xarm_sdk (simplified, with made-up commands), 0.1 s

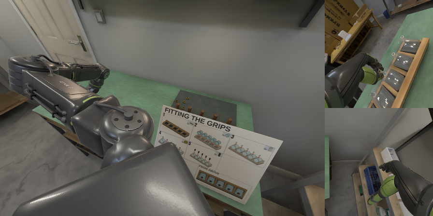R 505 -189 505, 0 0 -100, 100 0 0, 96, tips 15 -12 123, 21 106 124, 4 106 125, -13 107 122, -28 104 102. L -123 697 122, -6 -1 -100, 99 16 -6, 2, tips 14 -38 124, 25 -57 126, 6 -54 125, -10 -43 56, -22 -42 51. Base. Head 66 46. Camera 53 76 615, 28 63 -72, 91 -41 0
right.set_servo_cartesian([504.9, -188.9, 505.4, -179.9, 0.0, 90.0])
right.set_gripper_position(850)
right.move_thumb(14.9, -12.0, 123.1)
right.move_index(21.1, 105.7, 124.2)
right.move_middle(3.9, 106.3, 125.3)
right.move_ring(-12.5, 106.7, 121.6)
right.move_little(-28.1, 104.4, 102.2)
left.set_servo_cartesian([-123.4, 697.3, 121.6, -176.7, -0.1, 99.2])
left.set_gripper_position(19)
left.move_thumb(14.4, -38.4, 124.3)
left.move_index(24.5, -57.1, 125.9)
left.move_middle(5.9, -53.9, 125.2)
left.move_ring(-10.3, -43.1, 55.8)
left.move_little(-21.8, -41.6, 51.1)
base.move(0.0, 0.0, 0.0)
head.move(66.0, 46.0)

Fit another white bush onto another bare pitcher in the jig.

right.set_servo_cartesian([505.0, -188.9, 505.3, -179.9, 0.0, 90.0])
left.set_servo_cartesian([-124.3, 697.0, 118.6, -176.7, -0.1, 99.3])
left.set_gripper_position(0)
left.move_thumb(16.8, -47.3, 121.4)
left.move_index(22.4, -48.6, 123.2)
left.move_middle(5.9, -52.6, 124.7)
left.move_ring(-10.7, -42.6, 56.0)
left.move_little(-21.1, -40.8, 52.1)
base.move(0.1, 0.0, 0.0)
head.move(65.9, 46.0)
